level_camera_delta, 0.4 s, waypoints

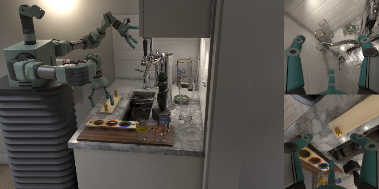R -222 586 1386, 17 99 3, 93 -17 34, 109, tips 0 -63 147, 54 31 147, -54 31 146. L -33 321 1806, 81 57 -13, -16 0 -99, 142, tips 0 82 147, 71 -41 147, -71 -41 147. Base. Camera 678, -1 37 93, 100 2 0

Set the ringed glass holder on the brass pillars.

R502502439493442507501t500500500i501501499m499501500 L500501501 B500500500
